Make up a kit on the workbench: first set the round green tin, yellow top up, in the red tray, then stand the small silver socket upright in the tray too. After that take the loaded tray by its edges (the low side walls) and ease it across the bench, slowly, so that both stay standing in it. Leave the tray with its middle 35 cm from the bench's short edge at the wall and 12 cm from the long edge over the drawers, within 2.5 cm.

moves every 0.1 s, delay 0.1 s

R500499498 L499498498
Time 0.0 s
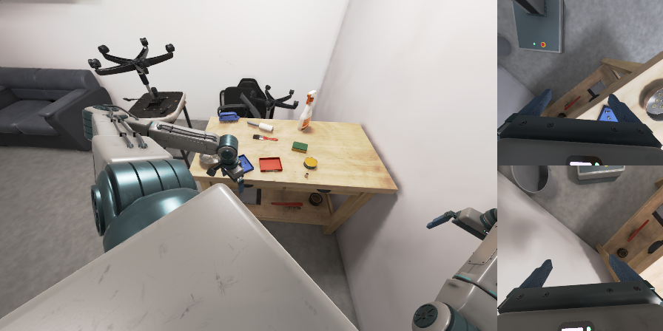C550 R665645292500600500436500577110e599619236 L481655357500600500436500577110e394573352

L499498500
L500498503501499499500
L502499510503499499500
L505499518504497498500
L508500527506496497500
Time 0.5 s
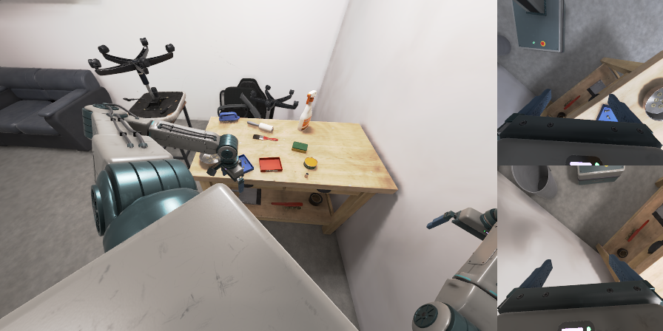C550 R665645292500600500436500577110e599619236 L481655359501600501435500576110e394573353

L509500535507495495500
L511500542509494494500
L513499549509493494500
L514499554510491494500
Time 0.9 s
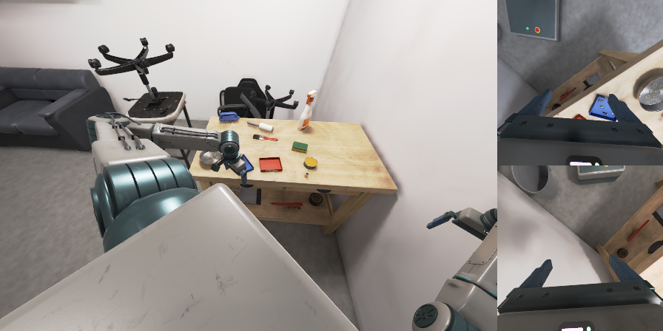C550 R665645292500600500436500577110e599619236 L484655370505600508431498573110e394579350

L515499559511490494500
L515500562511490494500
L516501563510489494500
L518501563509488493500
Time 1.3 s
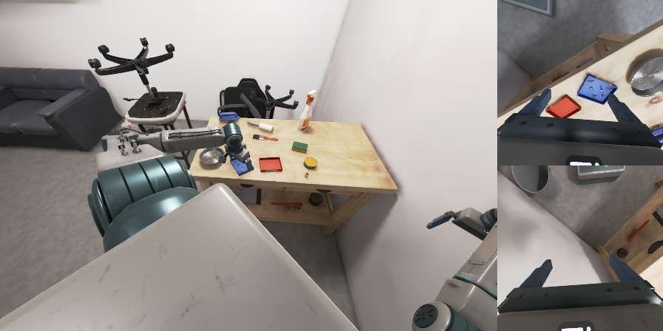C550 R665645292500600500436500577110e599619236 L489656390511597521424495564110e399594347

L520502561508488494500
L524504558507489494500
L529506553506489495500
L535507547504490495500
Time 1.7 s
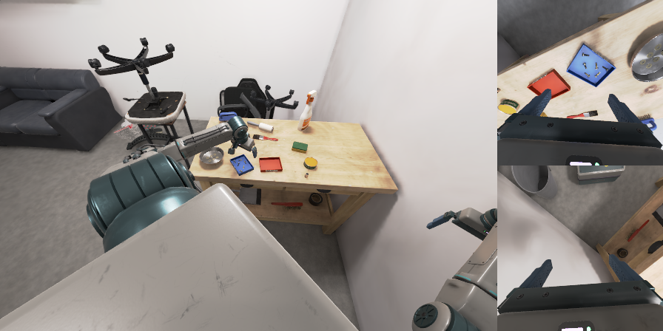C550 R665645292500600500436500577110e599619236 L496657411514594531415496553110e412611346

L542507541502492496500
L549507535500494497500
L557506527499495498500
L565503520498497498500
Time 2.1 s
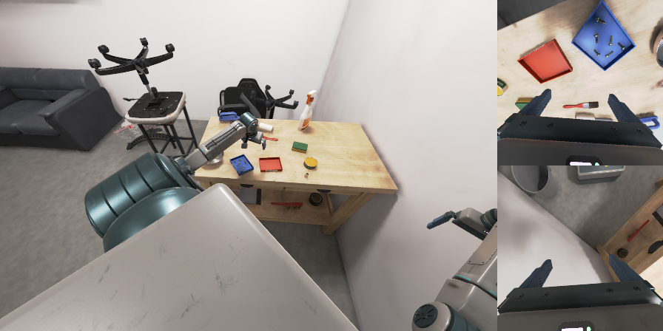C550 R665645292500600500436500577110e599619236 L509660427516593534410499544110e435624347

L573499512497500499500
L578495506496502499500
L582490499496504500500
L583484493496506500500
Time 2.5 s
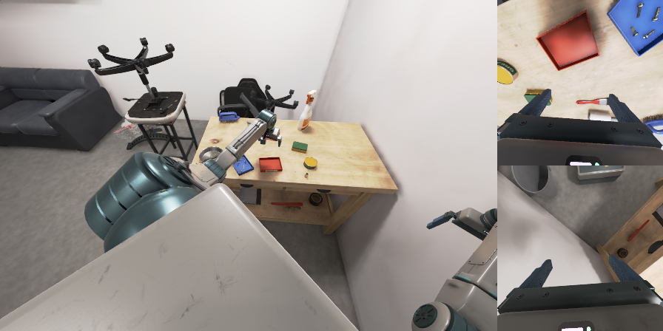C550 R665645292500600500436500577110e599619236 L532661433517594531409502542110e465628348

L582479487496507501500
L579475483497508502500
L575472480498509502500
L569470479499509502500
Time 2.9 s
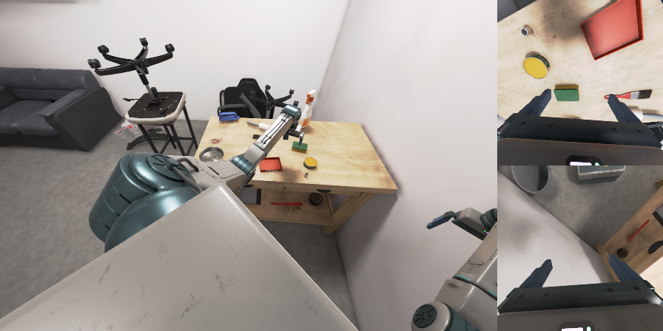C550 R665645292500600500436500577110e598619236 L560656430518595524413504549110e493621348

L563470478499509502500
R499498499 L555471478499509502500
L547473479500508502500
L538476481500507502500
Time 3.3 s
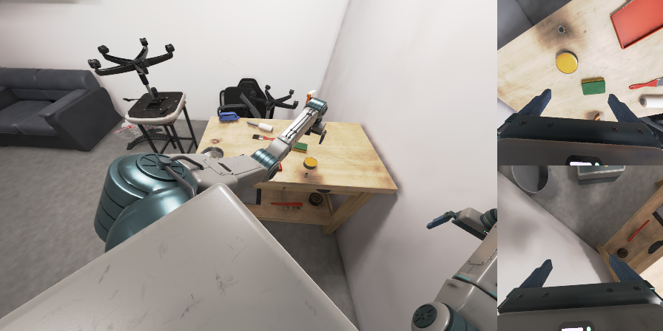C550 R664645292500600500436500577110e598619236 L583647423517596521419502558110e512611346

L529480484500506502500
L521484488500504501500
L512489492
L505494496500501500500
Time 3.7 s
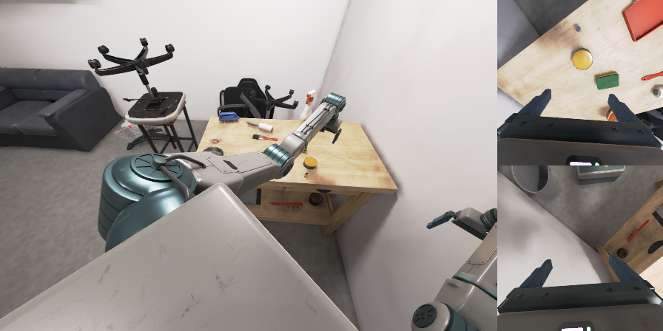C550 R664645292500600500436500577110e598619236 L595640418517597520423500564110e522604344

hold
hold
hold
hold
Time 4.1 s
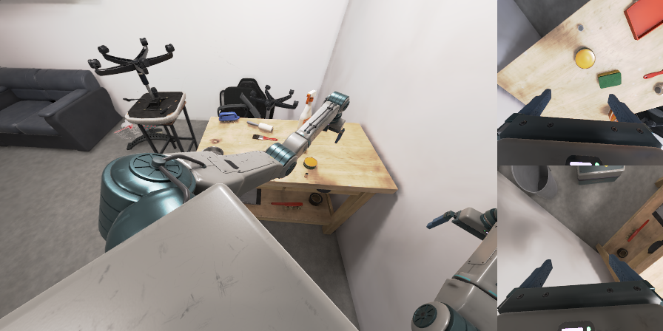C550 R664645292500600500436500577110e598619236 L597639417517597519424500565110e523603344

hold
L498497498
hold
L498497498
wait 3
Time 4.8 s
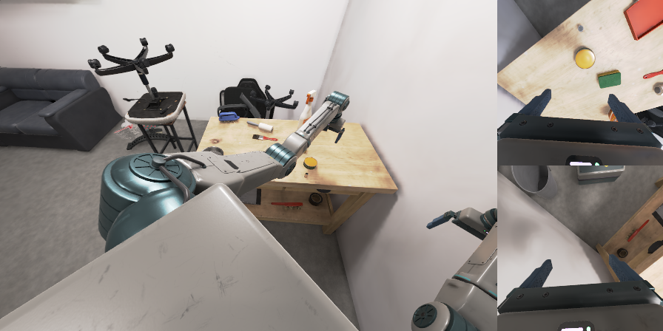C550 R664645292500600500436500577110e598619236 L596638417517597519424500565110e523603344

R499500499 L499499498
R499504499e502503501 L499503498e502502501
R499510499e502510501 L499510498e502509501
R499518499e502518501 L499518499e502517501
R499525499e501523501 L499525499e502522501
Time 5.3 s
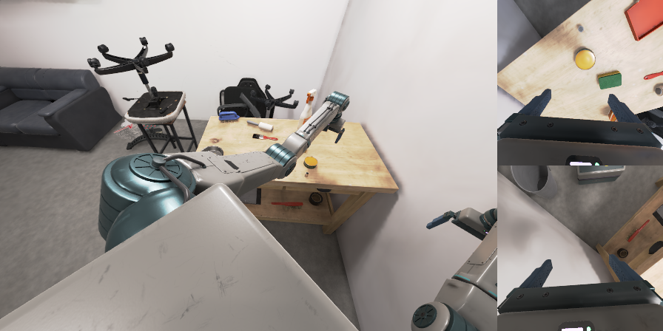C550 R664645292500600500436500577110e598619237 L596638416517597519424500565110e523603344

R500531499e501526500 L499531499e501525500
R499532499e500526500 L499531499e501525500
R499529499e501525501 L499529499e502524500
R499526499e501524501 L499525499e502523501
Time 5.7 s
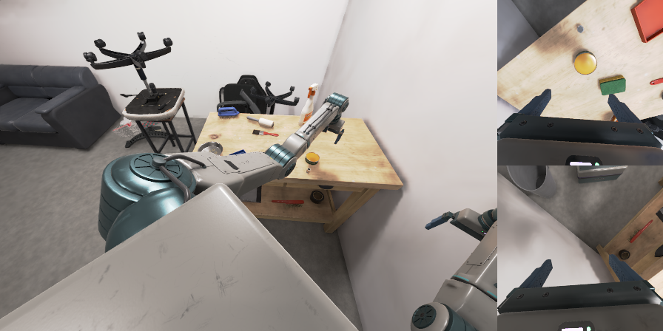C550 R664647292500600500436500577110e598619236 L596640416517597519424500565110e523603343

R499524499e502524501 L499524499e502523501
R499526499e502525501 L499525499e502524501
R499525499e502525501 L499525499e502524501
R500526499e502525501 L499526499e502524501
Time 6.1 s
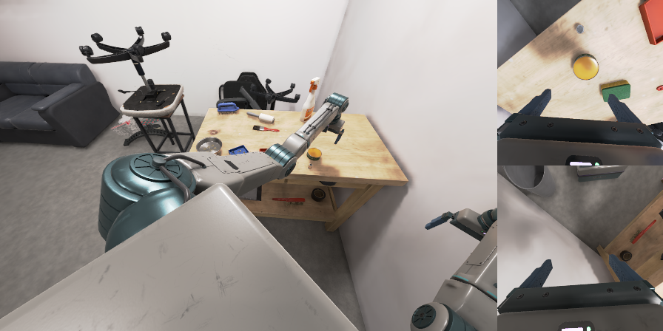C550 R664647292500600500436500577110e598619236 L596640417517597519424500565110e523603344

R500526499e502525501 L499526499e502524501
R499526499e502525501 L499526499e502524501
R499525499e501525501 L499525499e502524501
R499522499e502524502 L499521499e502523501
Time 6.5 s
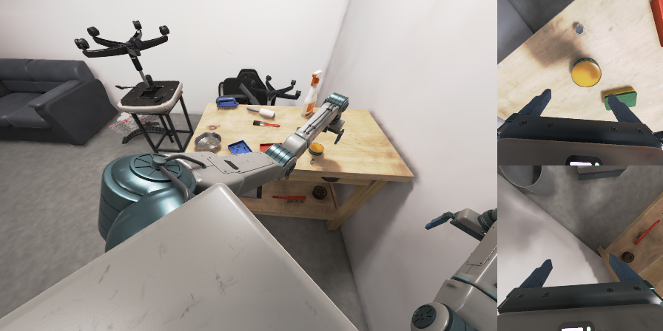C550 R664647292500600500436500577110e598619236 L596640417517597519424500565110e523603344

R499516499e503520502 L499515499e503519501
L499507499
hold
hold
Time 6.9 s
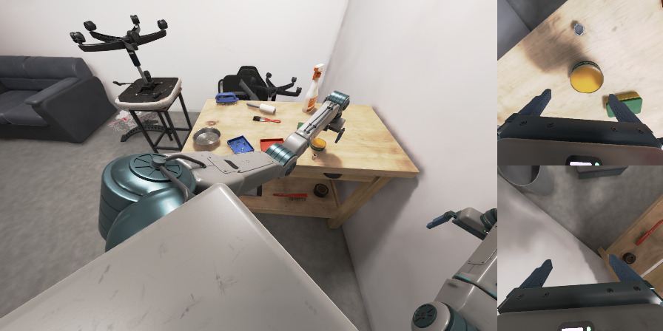C550 R664645292500600500436500577110e598619236 L596638417517597519424500565110e523603344

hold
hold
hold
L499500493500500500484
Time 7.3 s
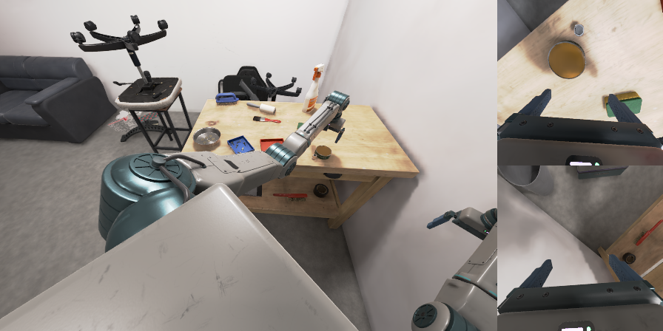C550 R664645292500600500436500577110e598619237 L596638417517597519424500565110e523603344

L498499486
L497499475
L496501468
L496505468
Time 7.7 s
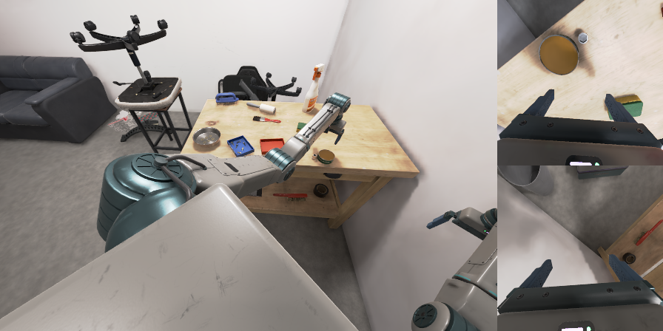C550 R664645292500600500436500577110e598619236 L596638411517597519424500565094e522607341

L496511473
L497518483501499500500
L498525490
L499528496
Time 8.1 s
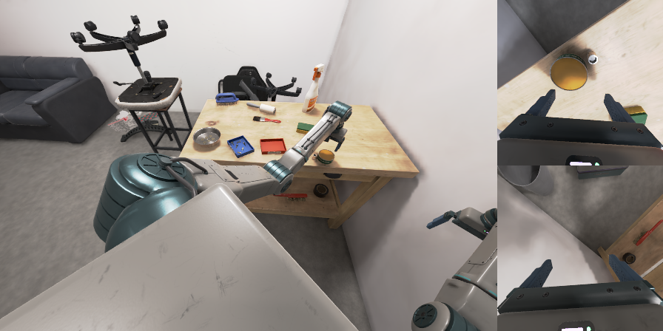C550 R664645292500600500436500577110e598619237 L595643403517597520423500564094e521615335

L499527499
L499521499
L498520499500500501468
L498520499499500502500
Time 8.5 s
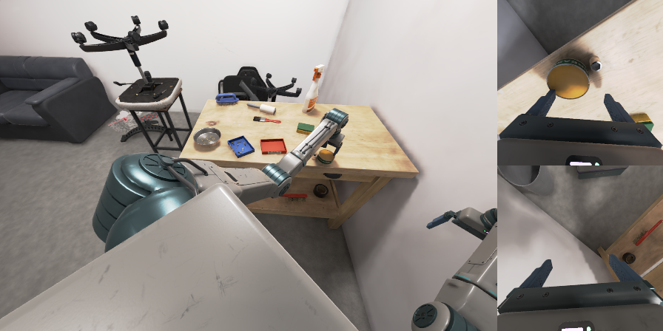C549 R665645292500600500436500577110e599619238 L596648404519596521423501564094e520618335

hold
hold
hold
L493519504
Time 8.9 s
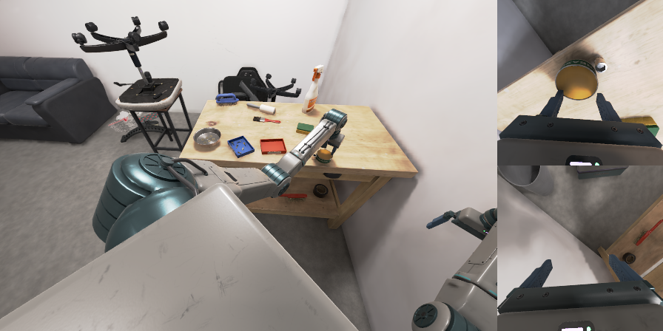C549 R665645293500600500436500577110e599619239 L597648404521596519423504564063e519618336

hold
hold
hold
hold
hold
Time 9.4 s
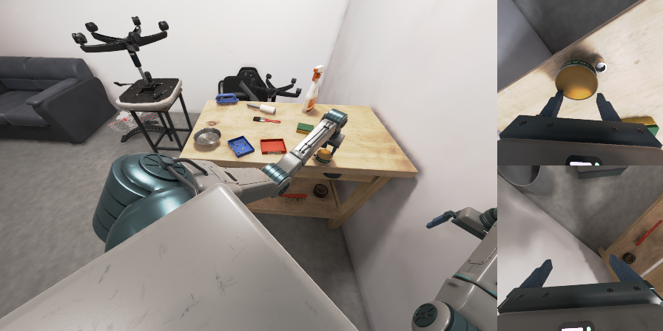C549 R665645293500600500436500577110e599619239 L597648404521596519423504564064e520618336

hold
L493519504
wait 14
L494514503
L496508501
L498499500
L499490498502500504534
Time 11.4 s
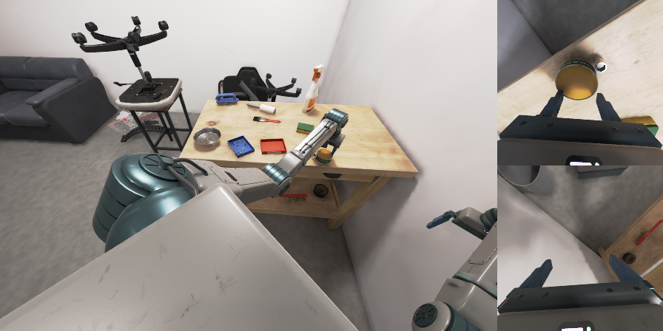C549 R665645292500600500436500577110e599619238 L597648403520596519423503564063e520618335

L497485493
L495483487
L494488482501500501500
R499498498 L494494482
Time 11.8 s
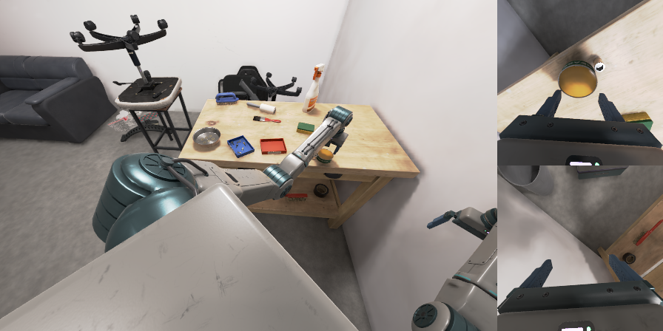C550 R664645292500600500436500577110e598619236 L595644399517596520423501564082e520618332

L496498488
hold
hold
R499499500
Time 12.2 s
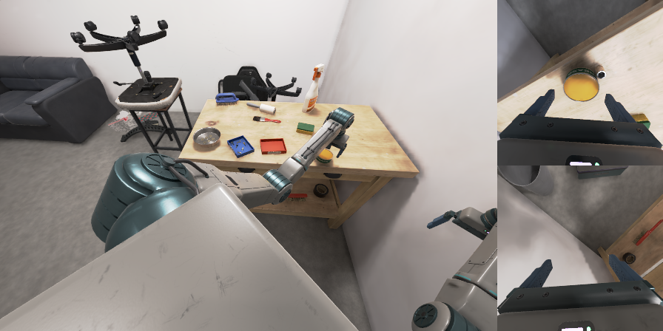C550 R665645292500600500436500577110e598619237 L595644396517596520423500564097e520621329

hold
L498499499
L499504499
L499511499
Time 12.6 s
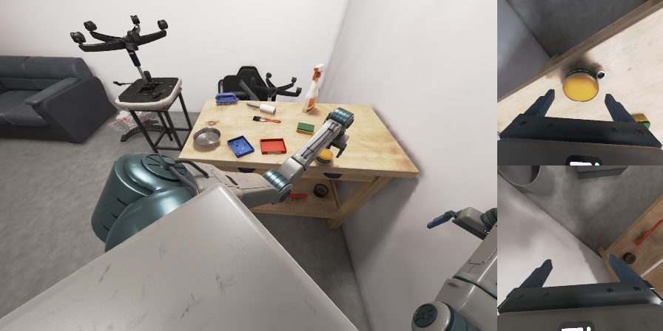C550 R665645292500600500436500577110e599619237 L594644396517597520423500564097e520621329

L499518500
L499521500
L499518500
R499499499 L499513499500500500500
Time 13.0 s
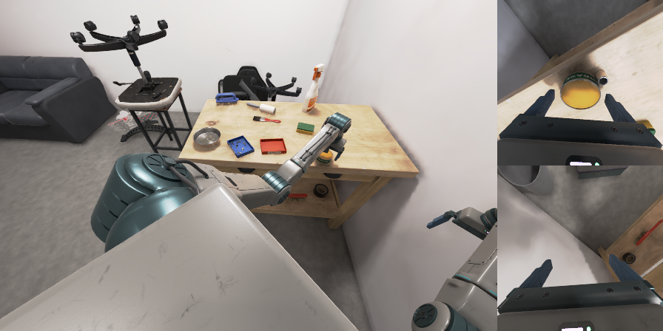C550 R665645292500600500436500577110e598619237 L594650396517597520423500564097e519622328

L498507499
hold
hold
L500499499500500500465
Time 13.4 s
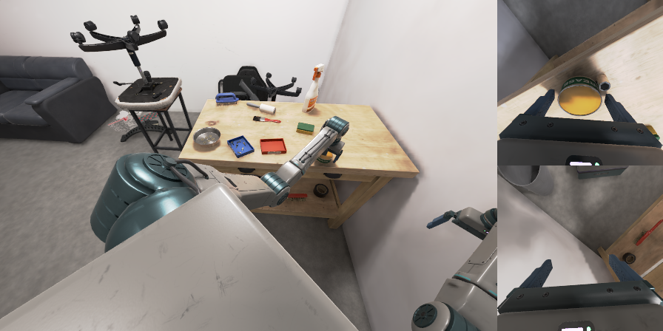C550 R664645292500600500436500577110e598619237 L594653396516597520423500564097e518623328

hold
hold
L499498500
hold
hold
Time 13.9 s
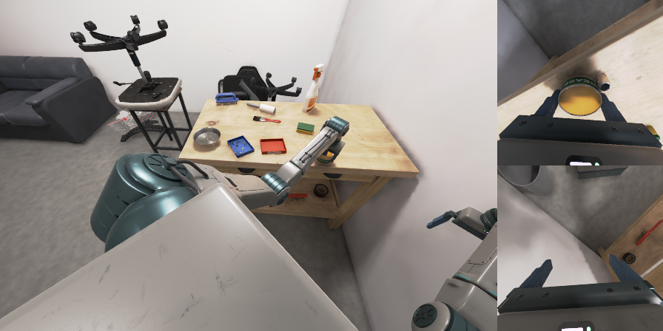C550 R664645292500600500436500577110e598619237 L594653396516597520423500564074e518623328

hold
hold
L499492499
L499484499
L498470499
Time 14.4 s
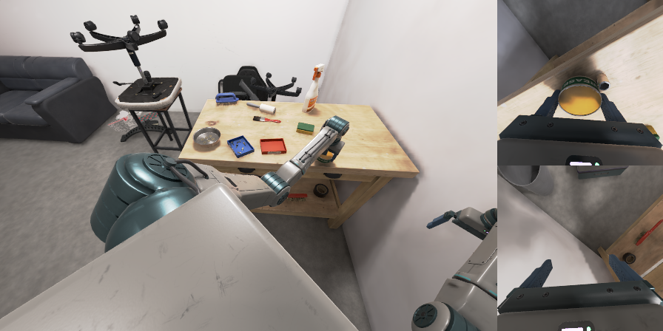C550 R664645292500600500436500577110e598619237 L594652396516597520423500564074e518623328

L496460500
L487458503
L476463507
L459476512
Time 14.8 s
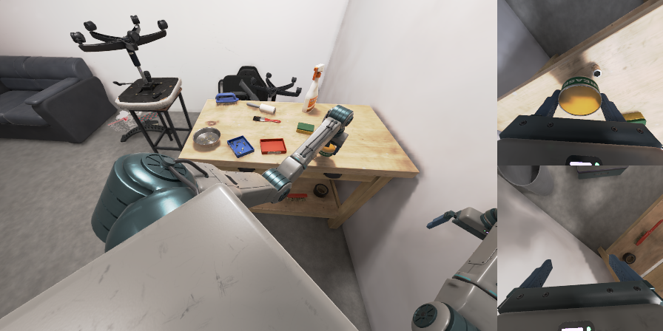C550 R664645292500600500436500577110e598619237 L592640397516597520423500564074e519620330

L447487517
L438495520
L436498521
L435499521
